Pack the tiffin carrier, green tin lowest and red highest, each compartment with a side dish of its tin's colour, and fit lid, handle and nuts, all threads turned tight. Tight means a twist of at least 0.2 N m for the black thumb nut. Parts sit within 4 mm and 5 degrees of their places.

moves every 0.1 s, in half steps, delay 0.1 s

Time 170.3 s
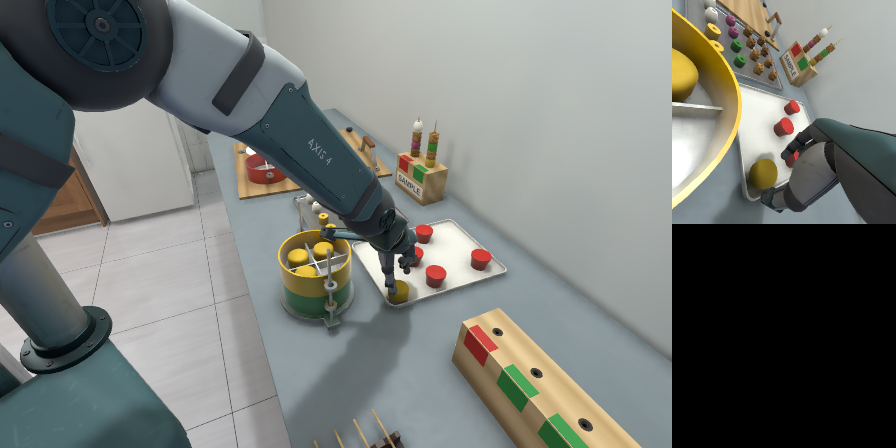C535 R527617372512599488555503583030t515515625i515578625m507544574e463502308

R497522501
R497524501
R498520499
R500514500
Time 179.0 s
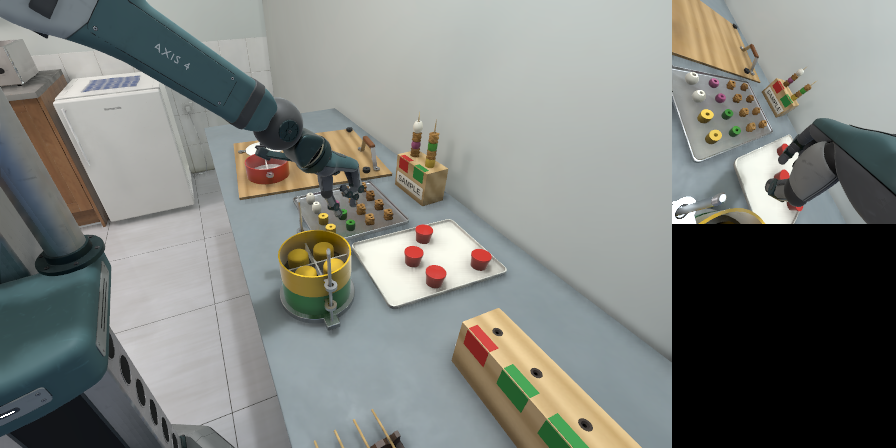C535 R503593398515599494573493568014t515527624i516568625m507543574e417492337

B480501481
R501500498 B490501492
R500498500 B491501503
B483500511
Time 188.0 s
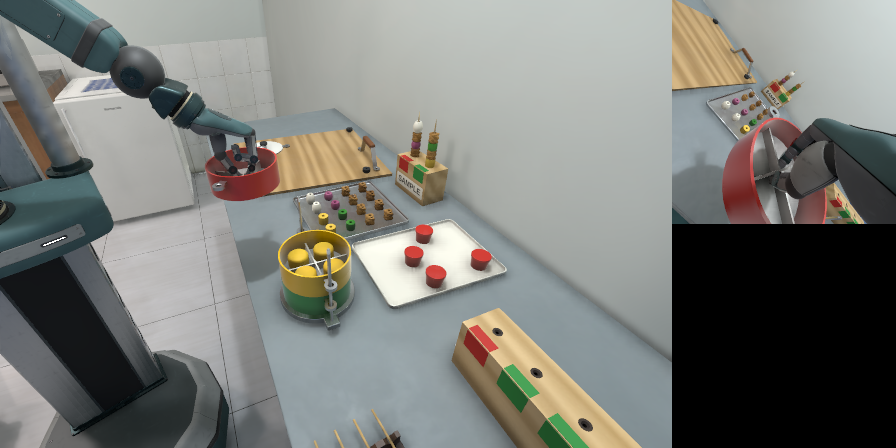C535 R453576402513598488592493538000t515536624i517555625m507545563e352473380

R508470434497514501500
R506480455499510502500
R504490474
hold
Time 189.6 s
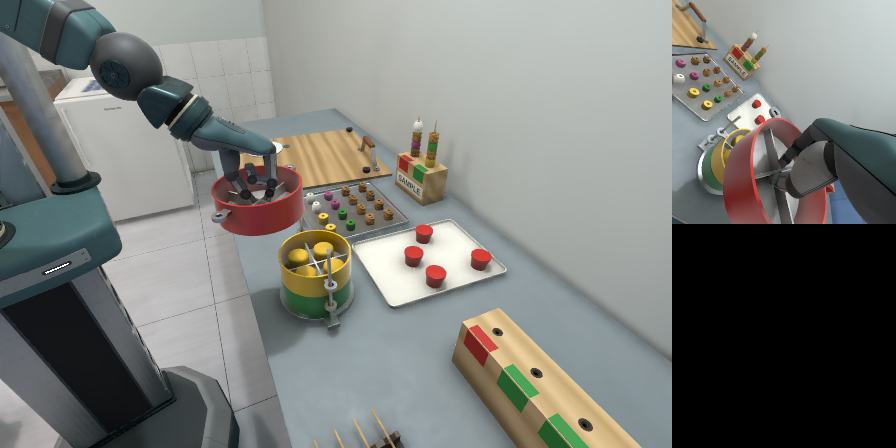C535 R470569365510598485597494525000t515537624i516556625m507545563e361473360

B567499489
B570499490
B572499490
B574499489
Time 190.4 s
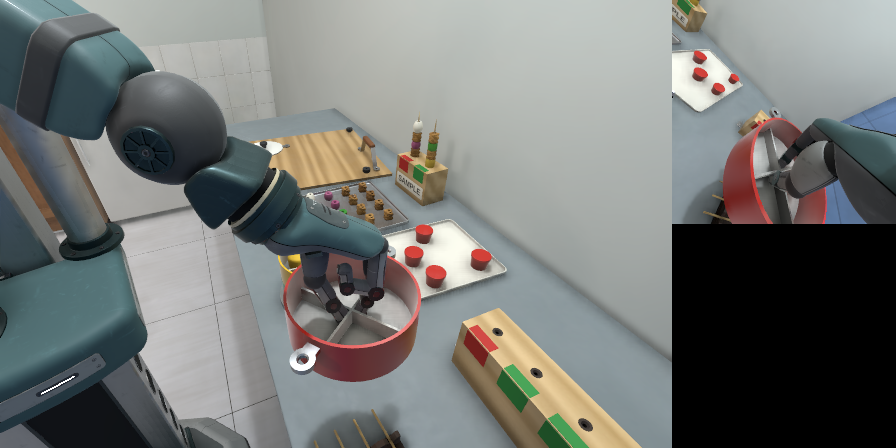C535 R504570308509598485598494519000t515537624i516556625m507545563e394473311

B564500491
B559500490
B554499490
B547500492
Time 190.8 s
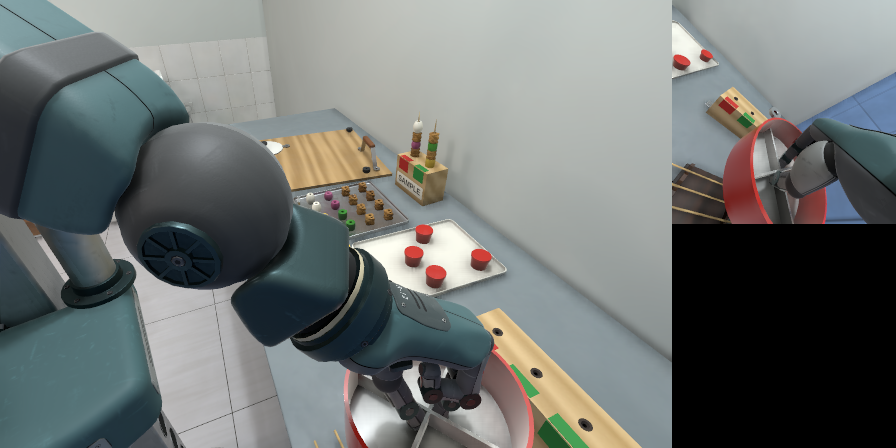C535 R518570283509598484598494516000t515537624i516556625m507545563e408473288

B540500495
B532500496
B524500496
B515500497
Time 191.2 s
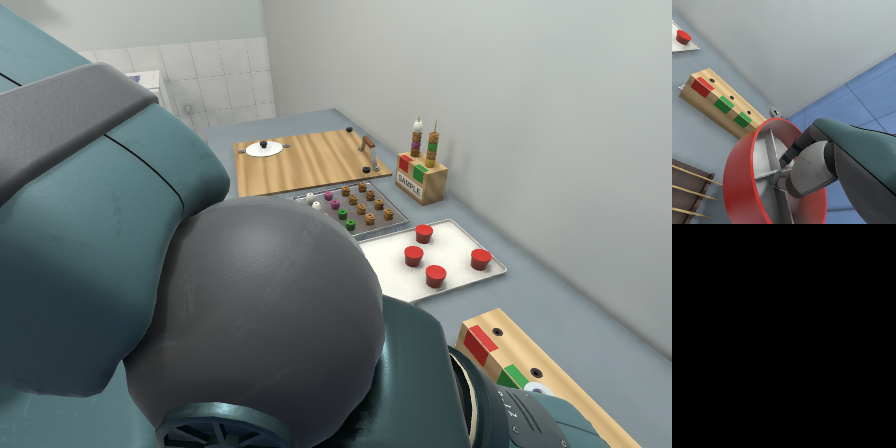C535 R526570267509598484599494515000t515537624i516556625m507545563e417473273

B507500499
B501500504
B499500513
B500500523
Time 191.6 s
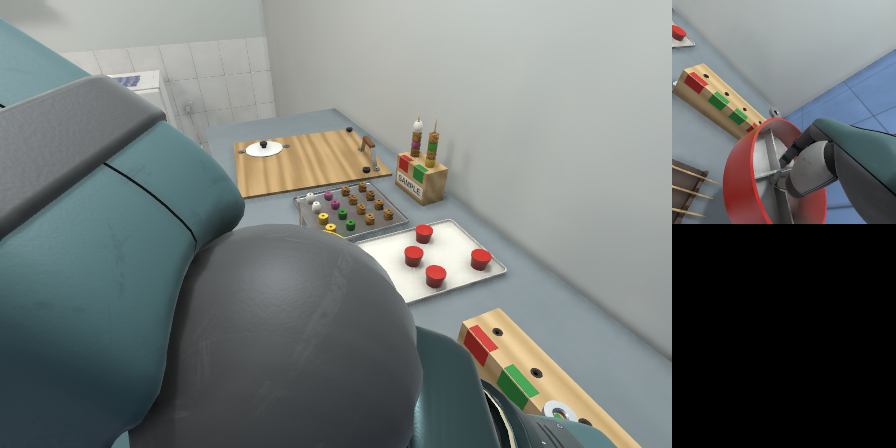C535 R527569265509598484599494515000t515537624i516556625m507545563e419473270

B500500533
R500498500 B500500543
B500500552
B500500559
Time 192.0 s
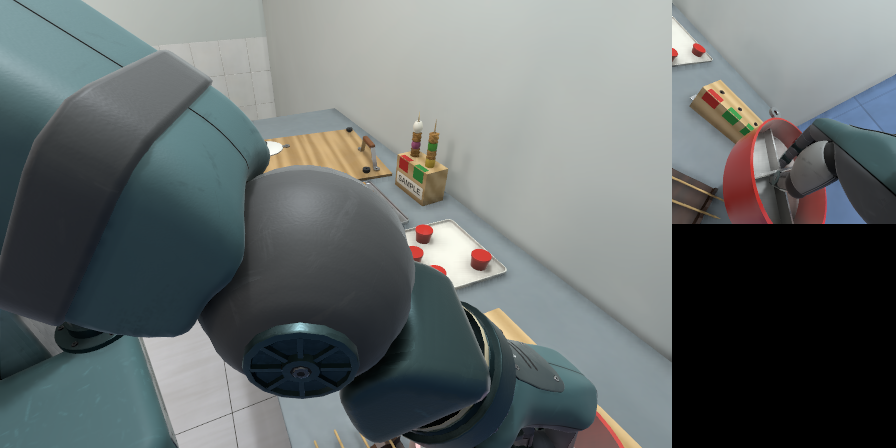C535 R528569279510598485597494525000t515537624i516556625m507545563e420473272

R500498500 B500500566
B500500571
R499498502 B500500577
B500500580
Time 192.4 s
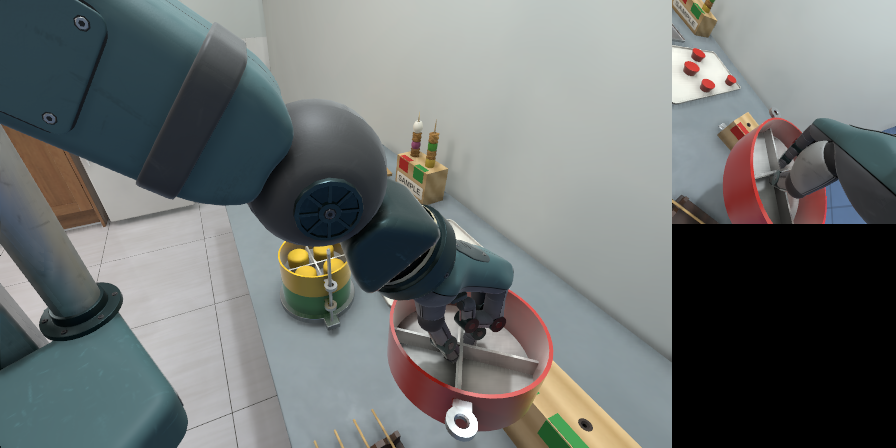C535 R526569304513598488590494543000t515537624i516556625m507545563e422473276

B500500583
B500500584
B500500584
R497498501 B500500583
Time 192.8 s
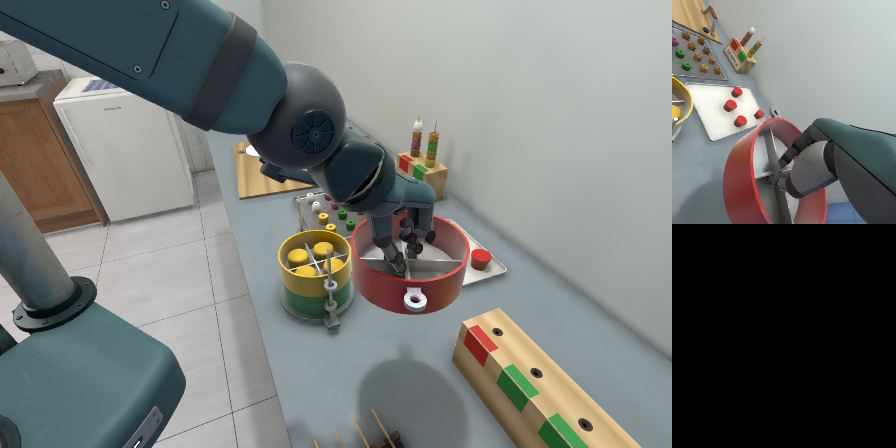C535 R518569334516598491577494564000t515537624i516556625m507545563e423473282

B500500580
B500500577
B500500572
B500500566
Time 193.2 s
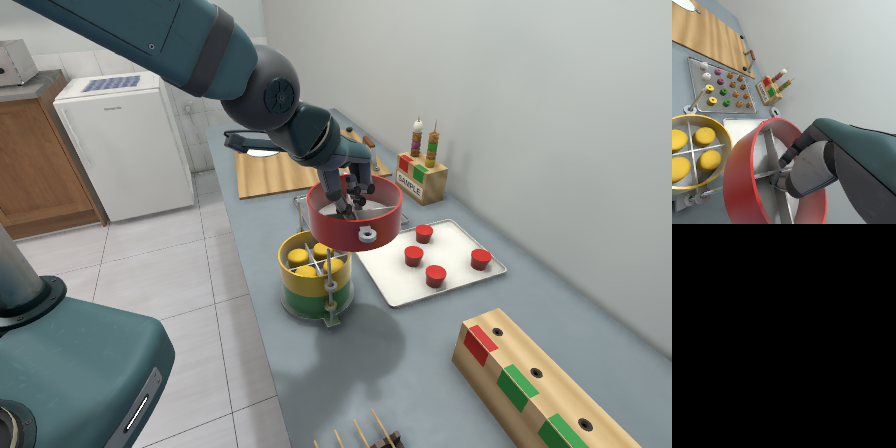C535 R503569360517598495560494580000t515537624i516556625m507545563e423473287

R501498498 B500500558
B500500551
B500500542
B500500533
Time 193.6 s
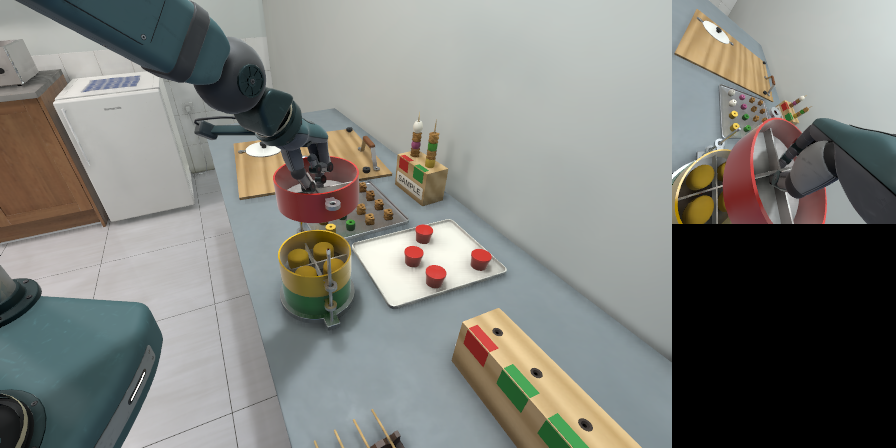C535 R489569376518598498546494588000t515537624i516556625m507545563e422473292

B500500523
R501498498 B500500513
hold
hold
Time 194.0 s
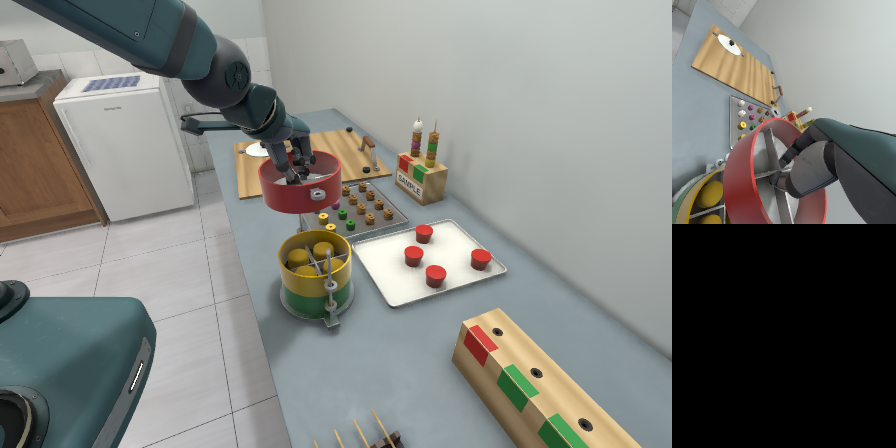C535 R483569381518598499541494591000t515537624i516556625m507545563e421473293

hold
R506502489 B500500500
R512508481498502499500
R516530474498504499500
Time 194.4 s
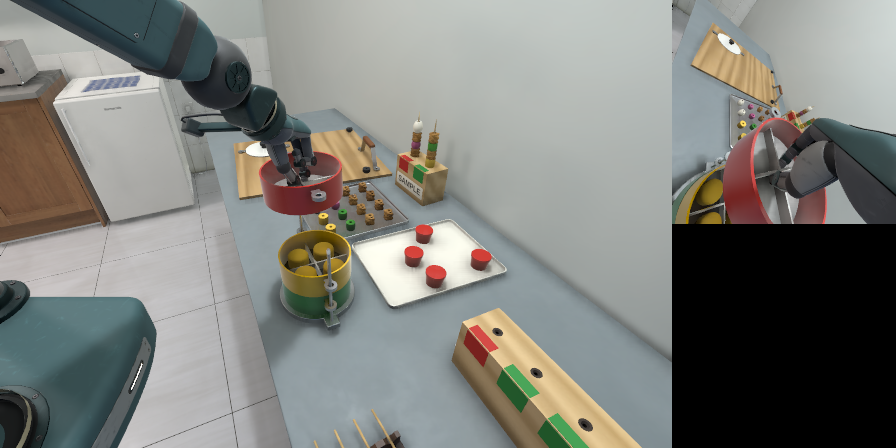C535 R484570380518598498542494591000t515537624i516556625m507545563e421472293

R517552472498504499500
R514562480
R508556490
R504540495500500500500
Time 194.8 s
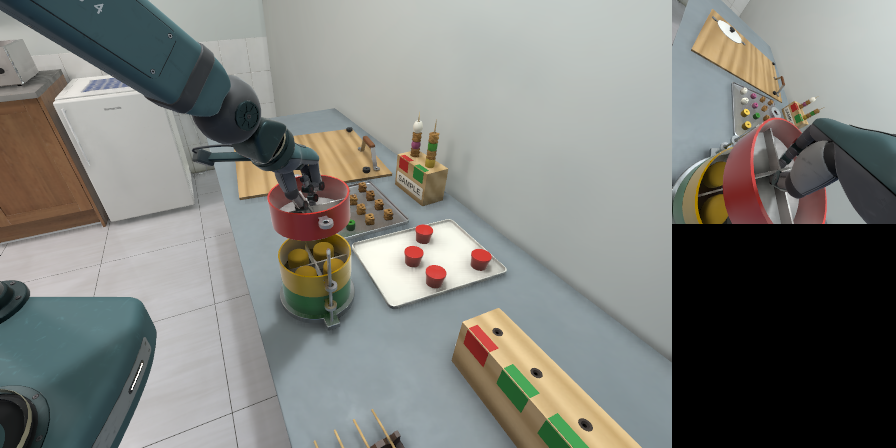C535 R487580376519598497544495590000t515537624i516556625m507545563e424473296

R501524496
hold
hold
R500498500
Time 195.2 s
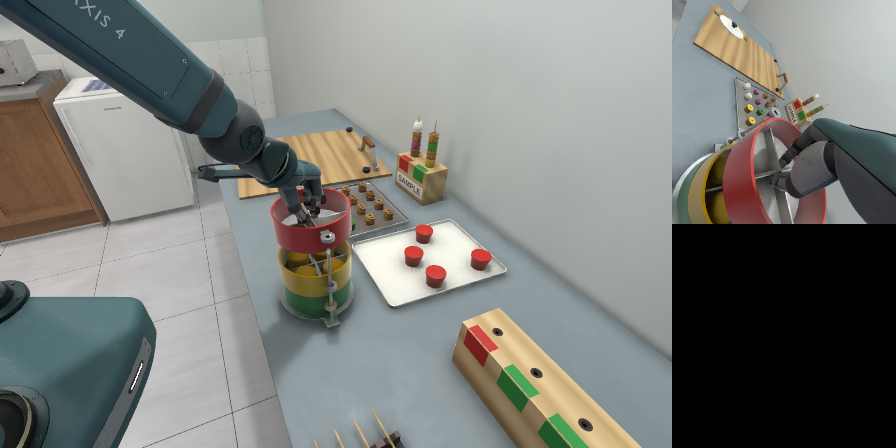C535 R487585375519598496544495590000t515537624i516556625m507545563e427474299

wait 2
R498502499
R499506497
R501508498501500498500
R501506498
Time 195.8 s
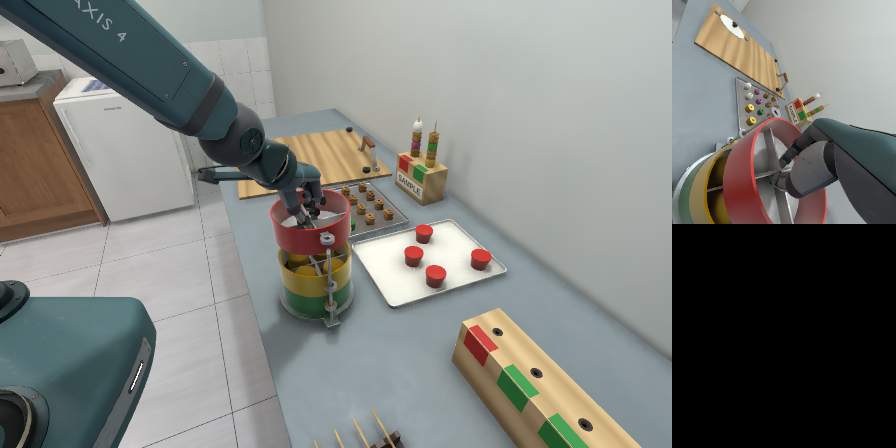C535 R487586375519598496544495590000t515537624i516556625m507545563e427474300

hold
hold
hold
R500504500
R500508500
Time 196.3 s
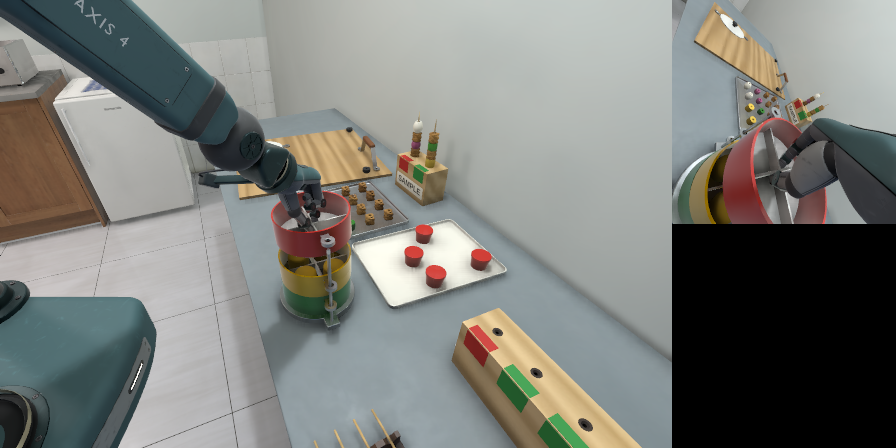C535 R487587375520598497544494590000t515537624i516556625m507545563e428475300

R498512499
R498514499
R498516499
R500514500
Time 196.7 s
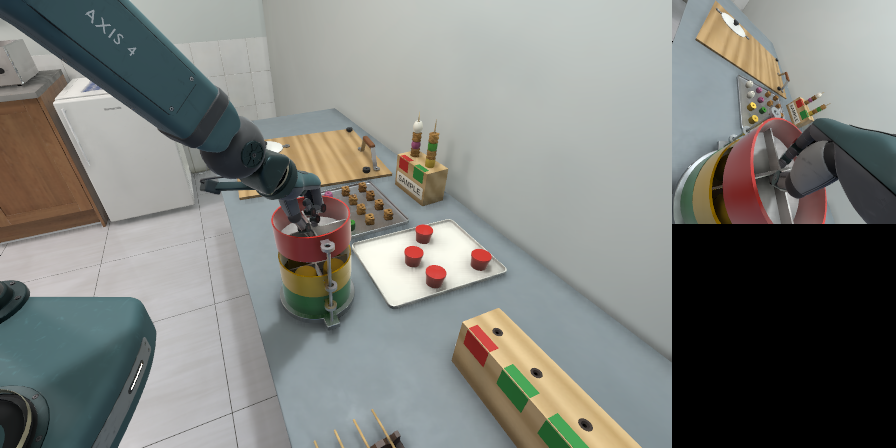C535 R487590375520598497544494590000t515537624i516556625m507545563e429475302

R500512500
R500510500
R500506500
hold
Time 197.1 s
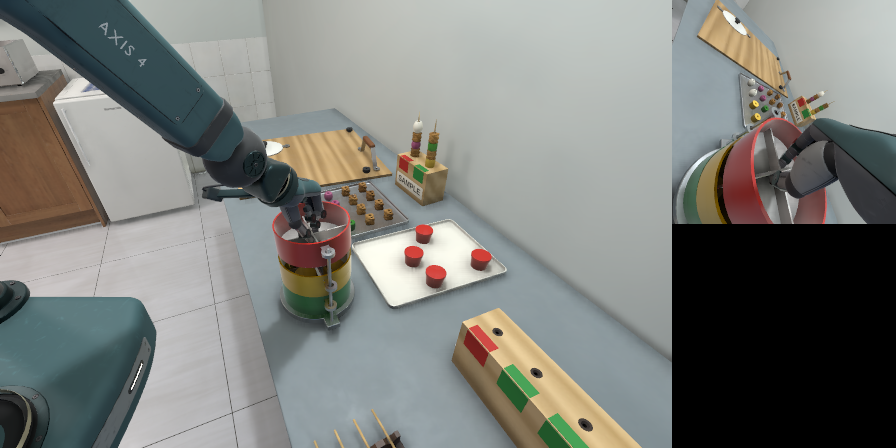C535 R487593375520598497544494590000t515537624i516556625m507545563e431476304

R500498500500500500500
Rt501513495i502489496
hold
R500504500
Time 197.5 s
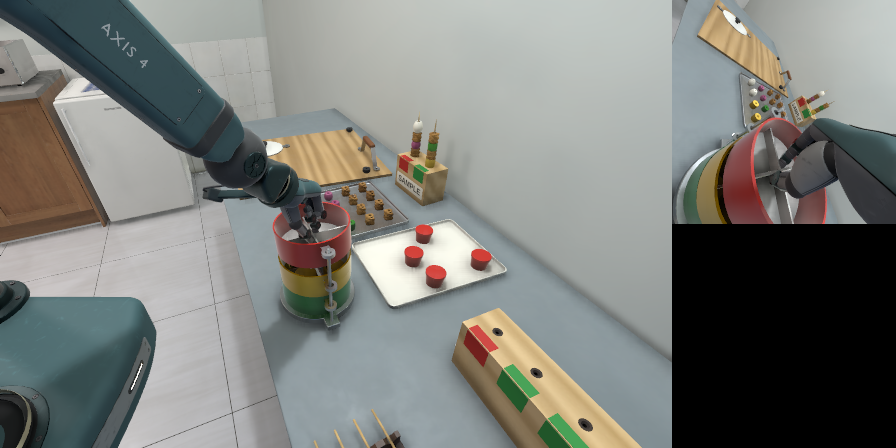C535 R487593375520598497544494590000t515537624i516556625m507545563e431476304

R498510499
R498514499
R500516500
R500516500
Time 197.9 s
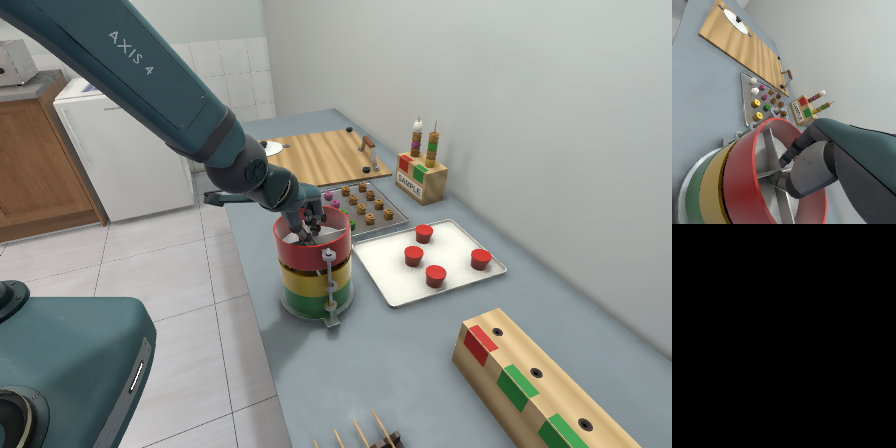C535 R487595375520598497544494590000t515537624i516556625m507545563e432477305

R500514500t501509497i501491497
R497508501t500503499i500497499
Rt500499500i500501500
Rt500497500i500503500
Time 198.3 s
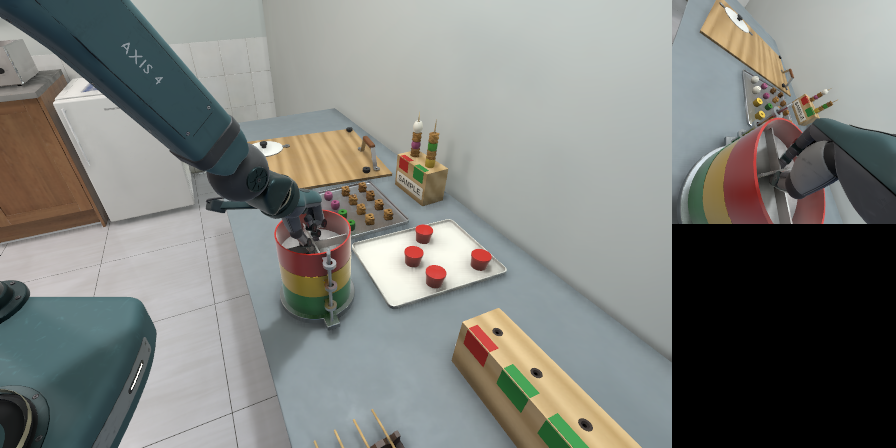C535 R487598375520598497543494590000t515536624i516557625m507545563e433478307

R501500498t500495500i500505500
Rt500492500i499508500m500499505
Ri499507500m500499504
R500500500t500496500m500499507
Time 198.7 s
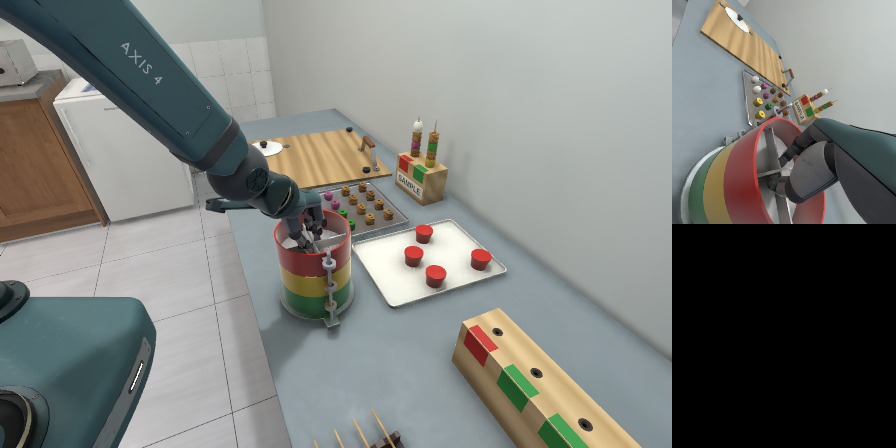C535 R487598375520598497544494590009t515530624i516563625m507544565e433478307

Ri500501500
Rm499501504
Rm499501503
hold
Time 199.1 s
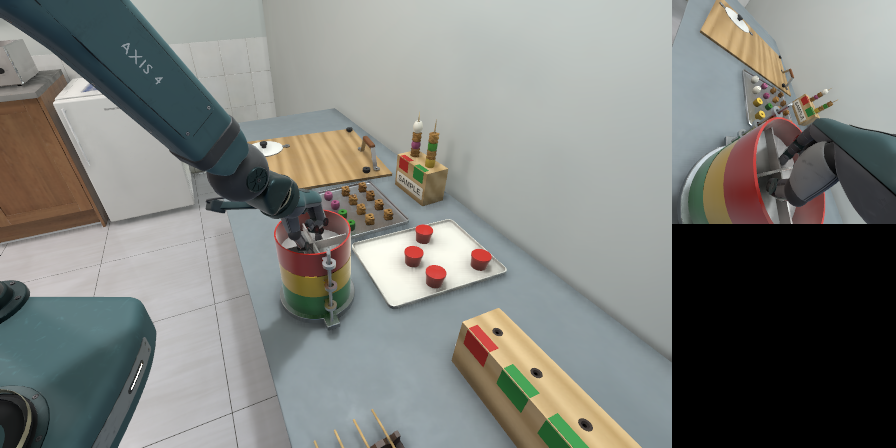C535 R487598375520598497543494590012t515528624i515566625m507544571e433478307

Rm500500502
hold
Rm500500502
R500498500
R500484500
R504466500t500493500i499507500
R523444500497504501500t500488500i499512500
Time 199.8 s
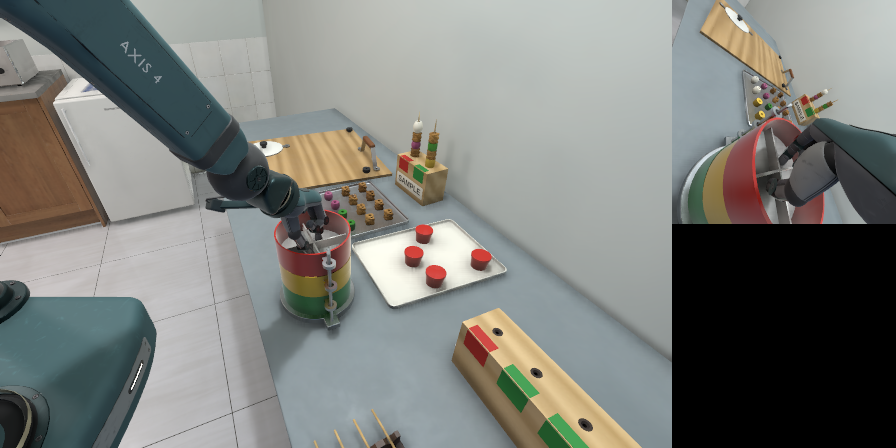C535 R487597375520598497543494590012t515527624i516566625m506544574e433477307

R544430504497508501500i500511500
R573442506499512502500
R593466507497516503500
R608486509497516503500
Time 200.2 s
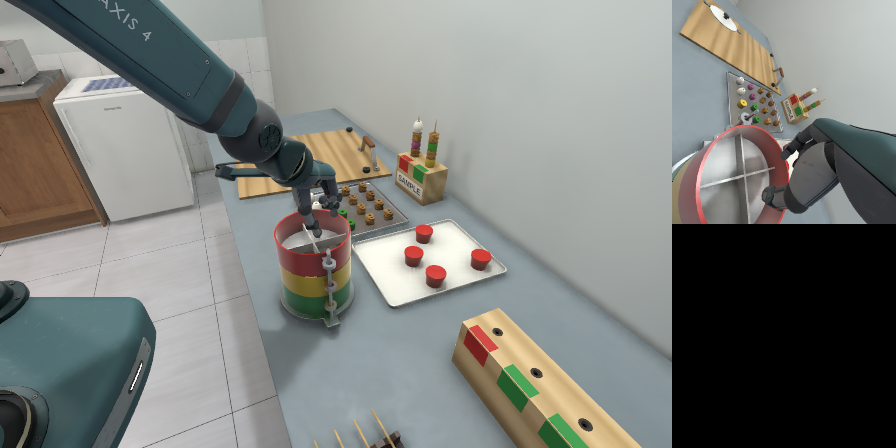C535 R495585376519598495548495588029t515516624i515578625m506544574e431476302

R610496507497516501500
R609504505497514501500
R609510505497514501500
R609522507499514502500
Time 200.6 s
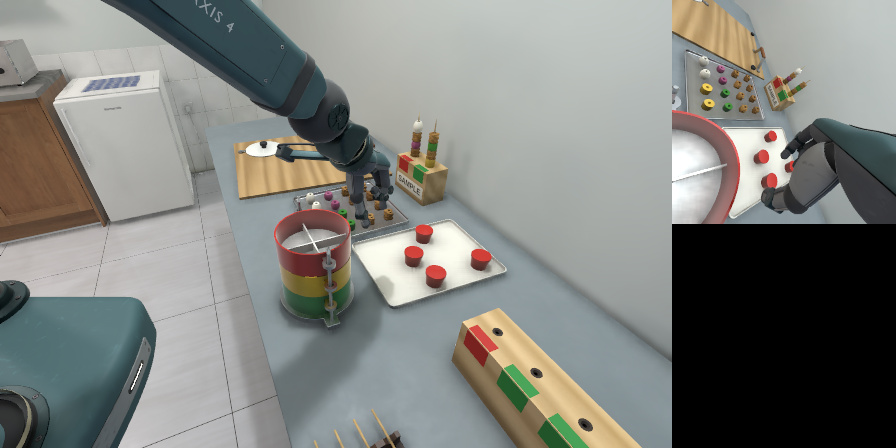C535 R517583378515598491558499582030t515516624i515578625m506544574e442481308

R603536505499512502500
R590556504499510502500
R578574504500508500500
R559588503500504500500
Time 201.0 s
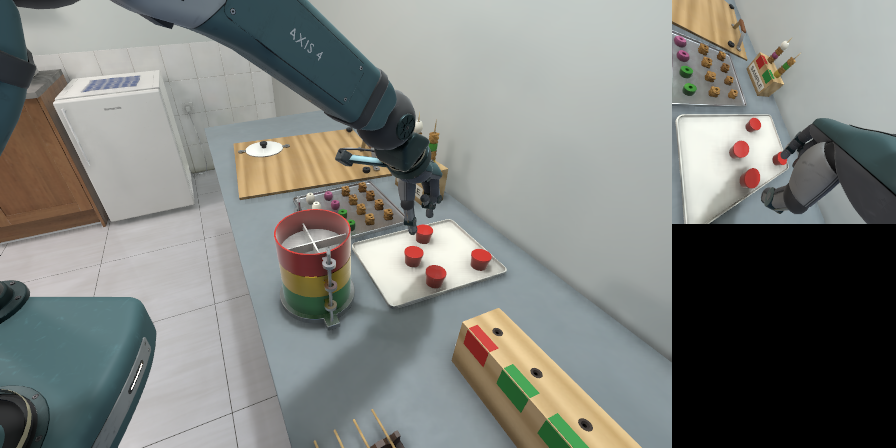C535 R538590379511599488565502576030t515515624i515578625m506544574e456491315

R542594501500502500500
R523586500501502498500
R513572500
R504550500
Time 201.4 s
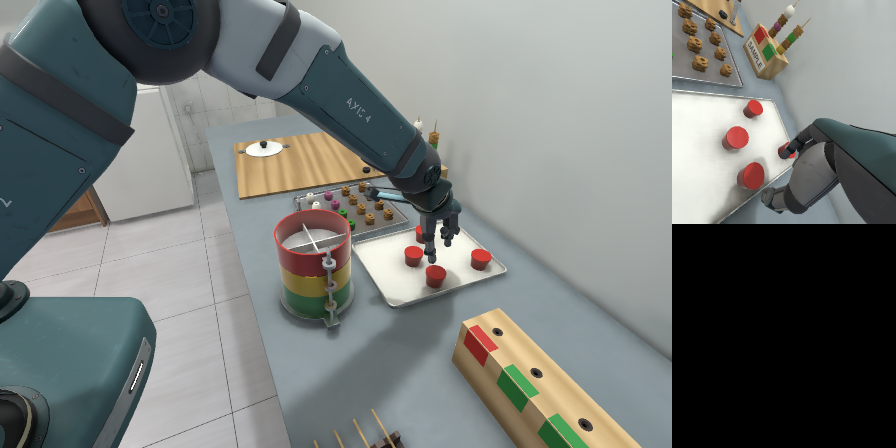C535 R547609380511599487567502574030t515515624i515578625m506544574e467503321

R501532498
R501514498500500500500
hold
hold
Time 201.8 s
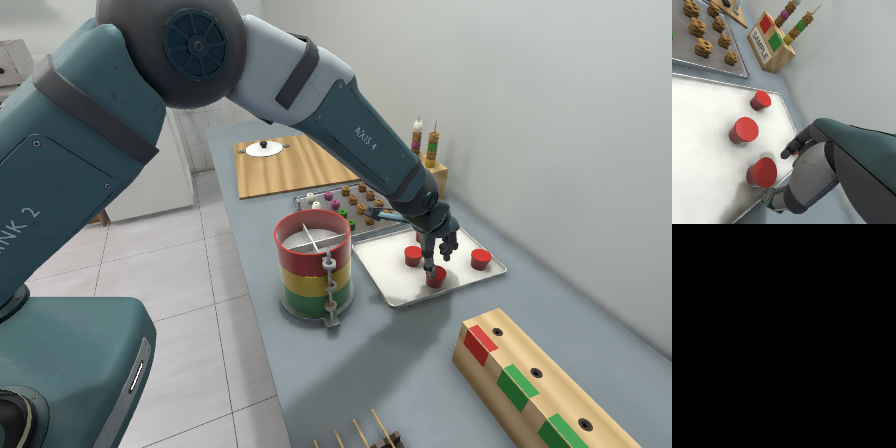C535 R548616380511599488567502574030t515515624i515578625m506544574e470507323

hold
R500506500
R501514498
R501522498
R501522498
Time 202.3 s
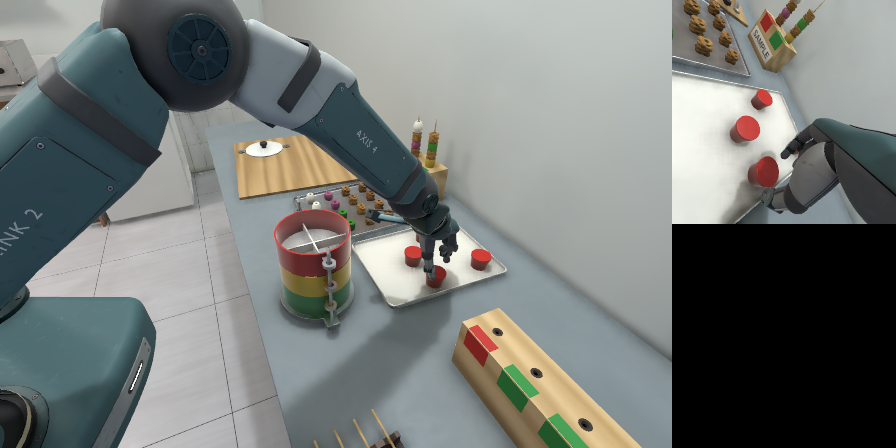C535 R548618380511599487567502574030t515515624i515578625m506544574e471508323

R501520498
R501516498
hold
hold
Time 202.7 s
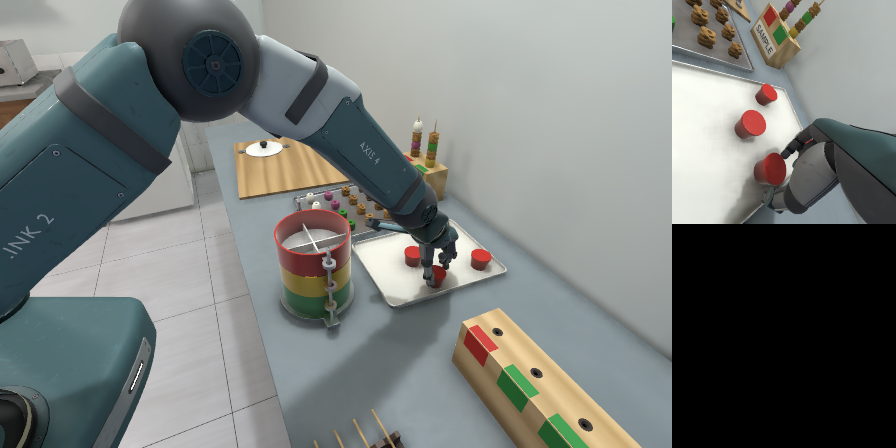C535 R548622379511599487567502574030t515515624i515578625m506544574e472510324

R498500499t501505501i500495500
hold
R500500500t500505500i500495500
Rt500505500i500495500
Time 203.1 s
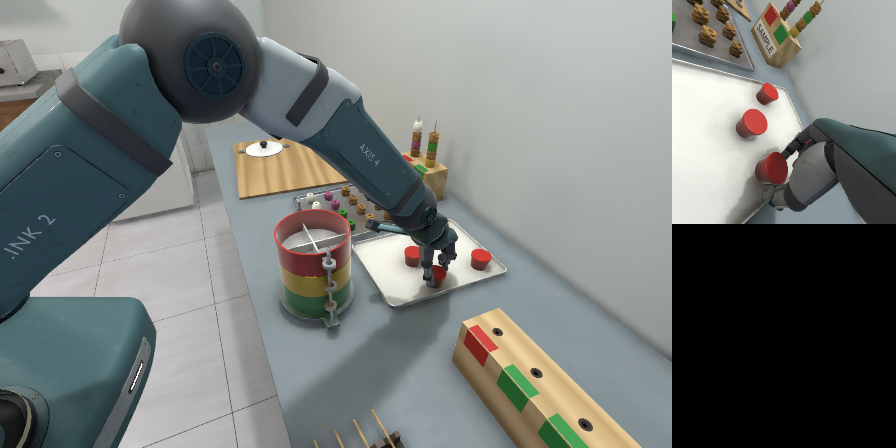C535 R548622379511599487567502574026t515519625i515575625m506544574e472510324

Ri500495500
Rt500501500i500498500
Rt500502499i500498499m500499498
Rt500505499i500496499m500500497
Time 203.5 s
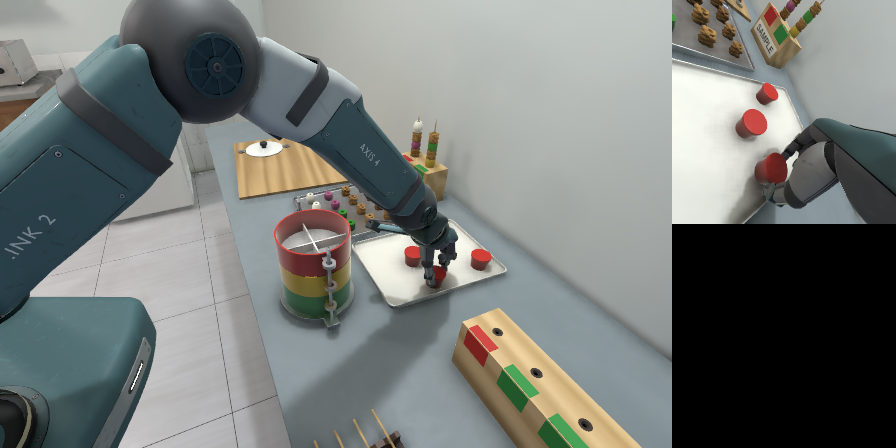C535 R548622379511599487567502574022t515521625i515573626m506544574e472511324

Rm500500497
Rm500500497
hold
R500498500
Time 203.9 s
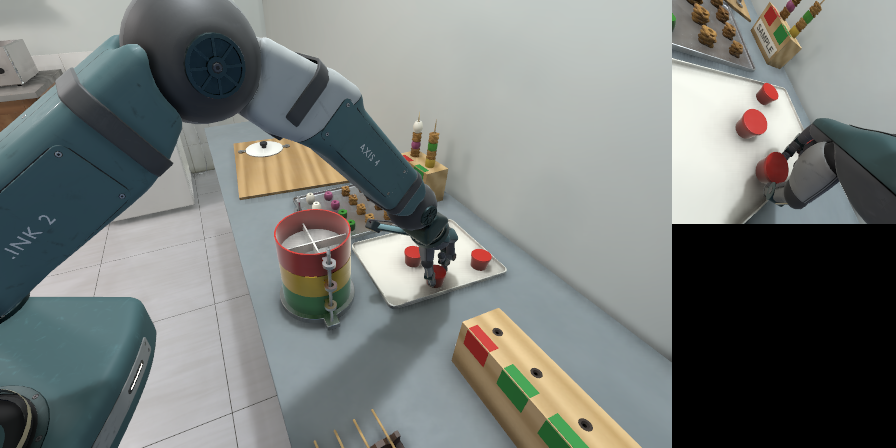C535 R548622379511599487567502574021t515522624i515572625m506544571e472511324

R500484500
R500466500
R498438499
R494414500
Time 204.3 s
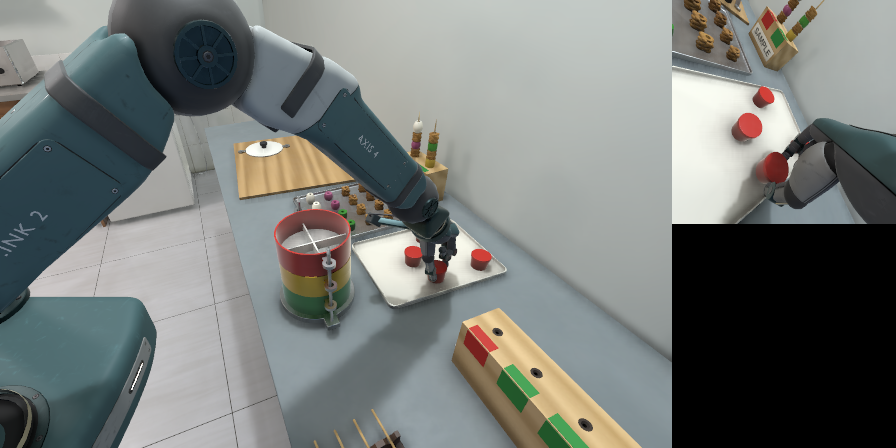C535 R548618379511599487567502574020t515522624i515572625m506544570e471509323

R485398499
R475398499500498500500
R462402499500496500500
R449410500499494502500
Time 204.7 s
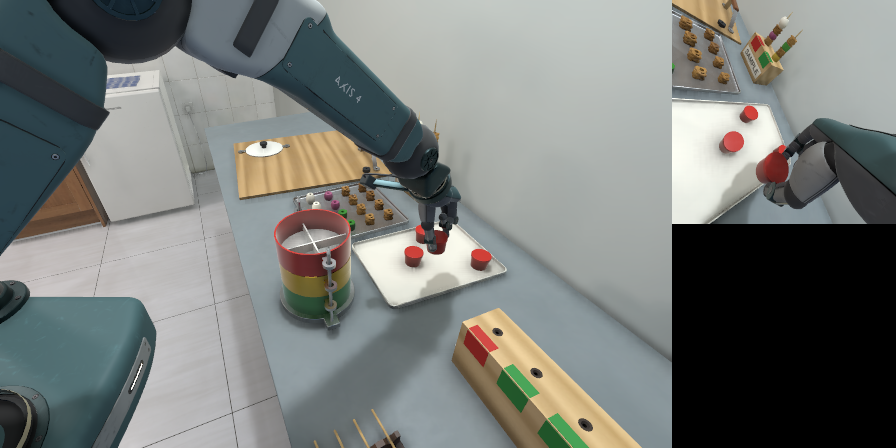C535 R545597379512599488566501575020t515522624i515572625m506544570e464498319

R432420500499492502500
R419432499500490500500
R409448498500490500500
R402462499499488502500
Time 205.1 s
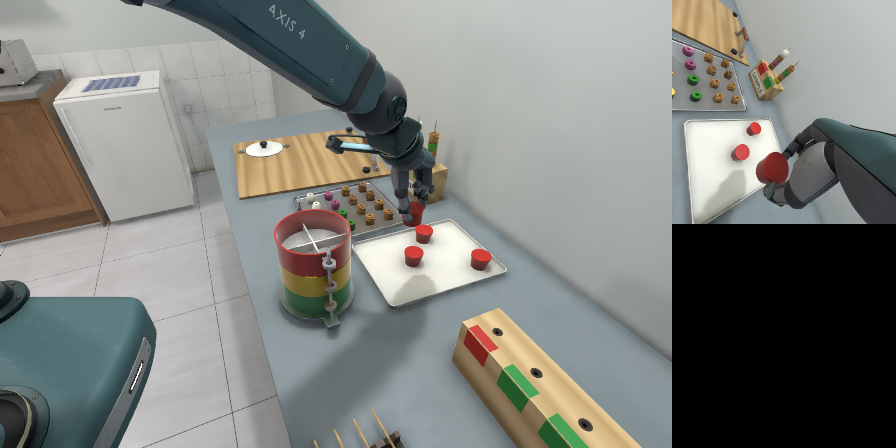C535 R530581379513599489562501579020t515522624i515572625m506544570e451486313

R396478499499486502500
R393488500499486502500
R391494500499484502500
R392498502499484502500
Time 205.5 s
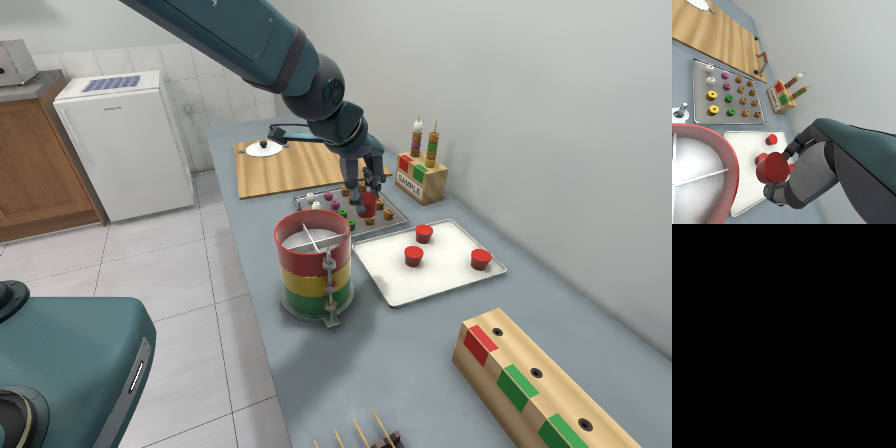C535 R509577378513599490554501584020t515522624i515572625m506544570e437478306

R392502502499482502500
R395502501499482502500
R408504501500484500500
R426508502499488502500
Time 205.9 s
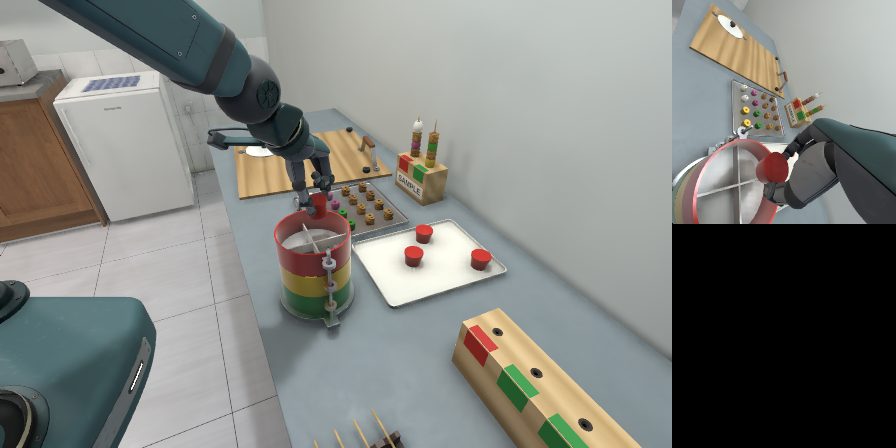C535 R488577378515599491543502590020t515522624i515572625m506544570e427474299

R454514504499492502500
R475516503
R490512503
hold
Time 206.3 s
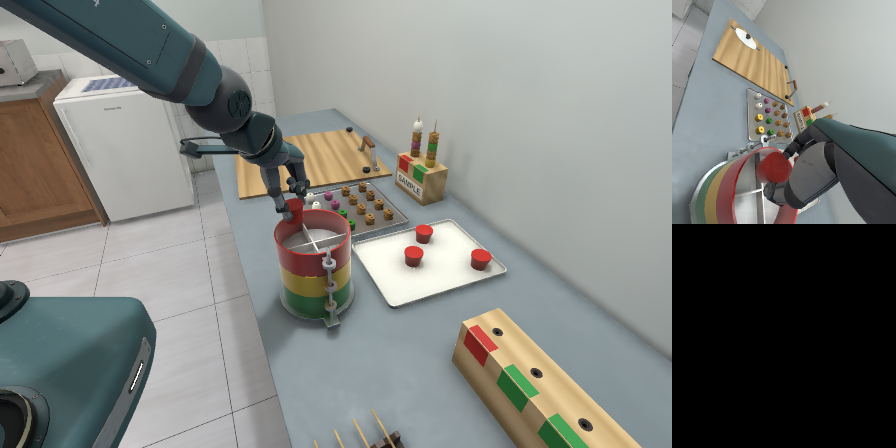C535 R479580378515599492538502592020t515522624i515572625m506544570e424473297

R498500499500500500500
hold
R500502500
R499512502
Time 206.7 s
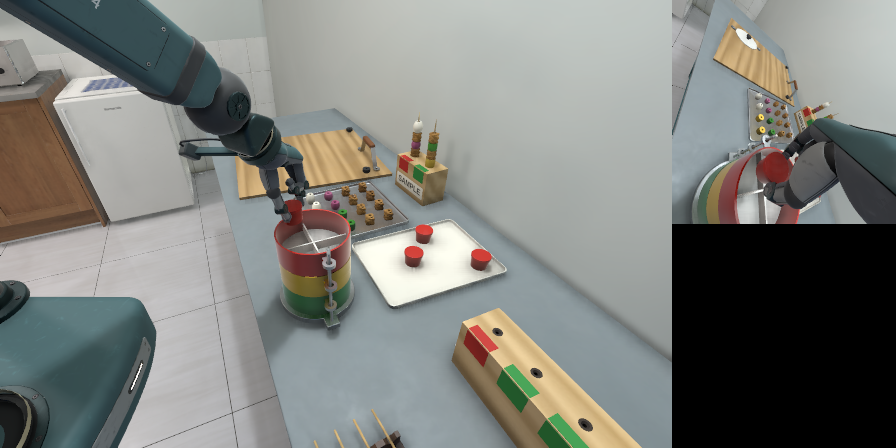C535 R479580378514599492538502592020t515522624i515572625m506544570e424473297

R499524502
R497536501
R500542500
R500542500
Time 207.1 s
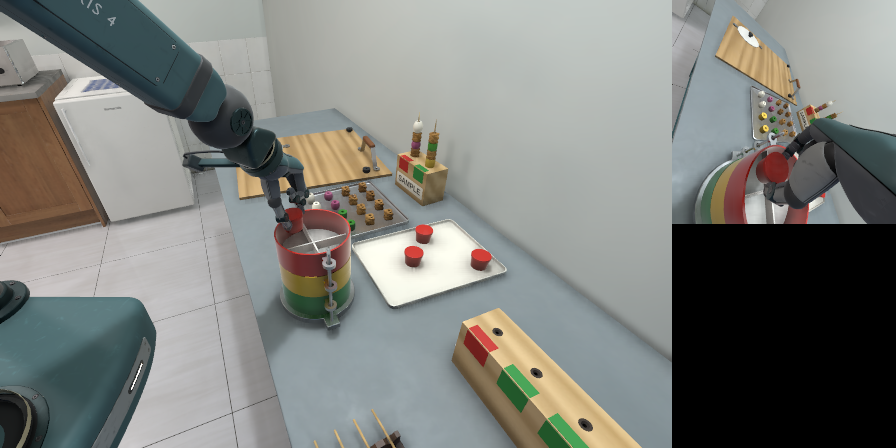C535 R479586379514599492538502592020t515522624i515572625m506544570e425474300

R500536500
R498528499
R498518499t500502500
R500510500t500501500i500499500
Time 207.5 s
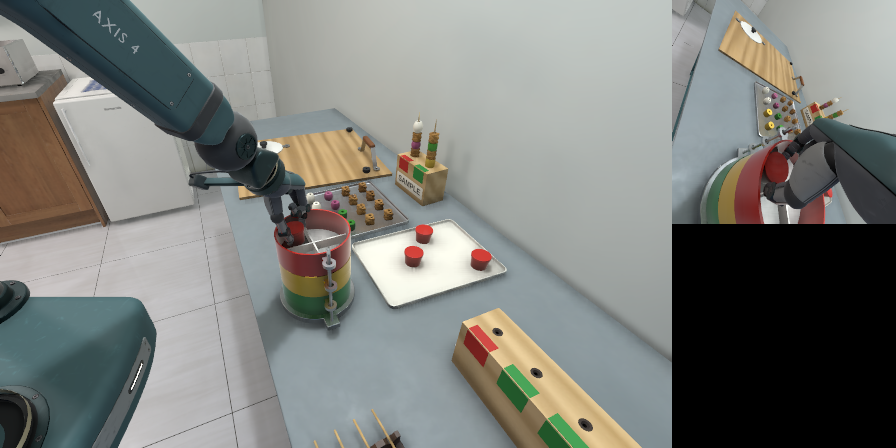C535 R479593379514599492538502592020t515522624i515572625m506544570e429476305

Rt500499500i500501500
Rt500497500i500504500
Rt500497500
hold
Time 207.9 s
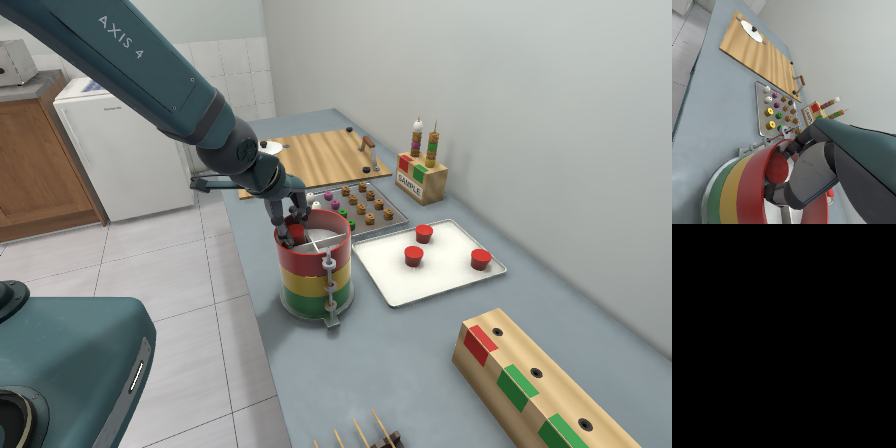C535 R479594379514599492538502592024t515520624i515574625m506544570e429476306

Rt500498500m500500501
Rm500500502
Ri500501500m500500503
Rt500499500m500500503
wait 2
R501484498m500500501
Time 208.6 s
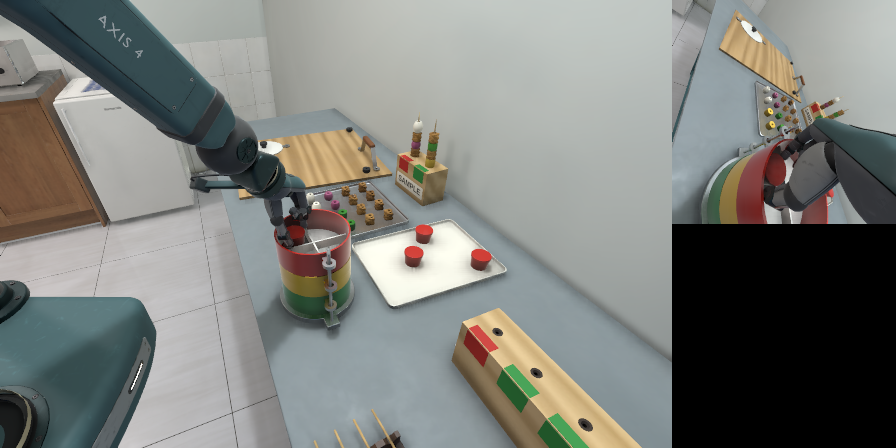C535 R479593379514599492538502592027t515517624i515577625m506543574e429476305

R506468500t500498500i500502500
R526448504501502498500
R550442508501506498500
R579456513499510497500
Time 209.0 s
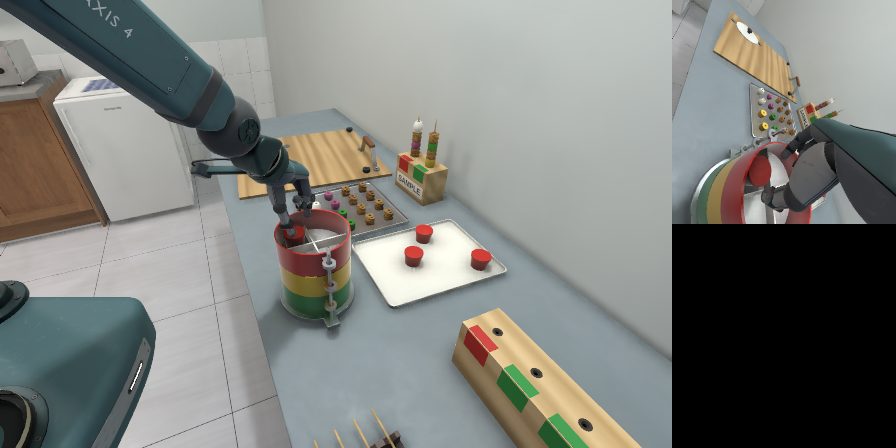C535 R483586379515598492539501592030t515516624i515578625m506543574e428475302

R598480513499512497500
R608496515499512497500
R610500516500510496500
R610500514498508495500
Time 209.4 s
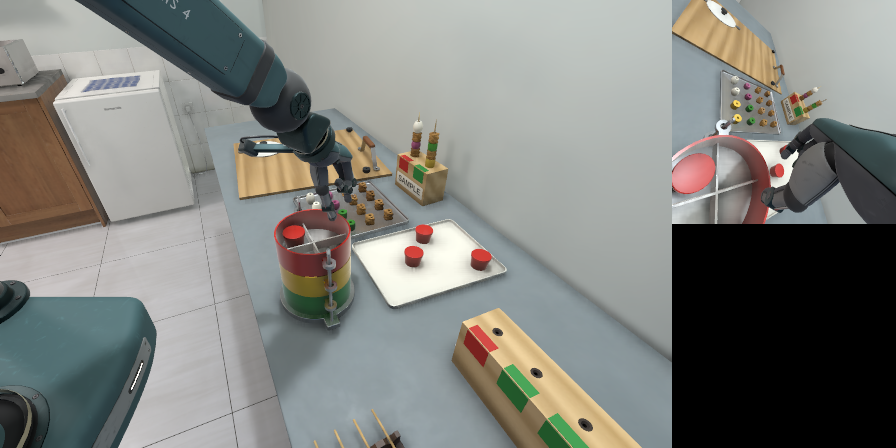C535 R502582383516598490547502588030t515516624i515578625m506543574e434477306

R611500512498508495500
R610500514500508496500
R608500513500508496500
R608500513500506496500
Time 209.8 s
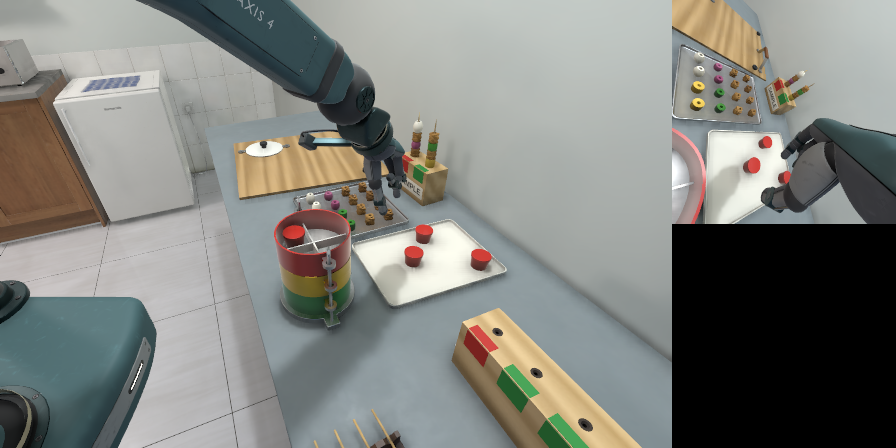C535 R525582386517598487552502586030t515516624i515578625m506543574e446484313

R608500513498506495500
R608506515
R608514515500504496500
R604526514500504496500
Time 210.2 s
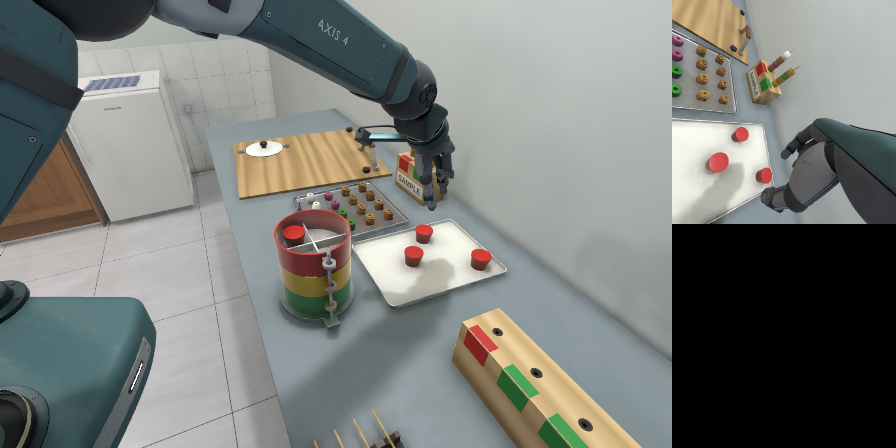C535 R547582389519597485555503583030t515516624i515578625m506543574e459494319

R598540513500504496500
R585560513500502496500
R573576510500502496500
R557590509
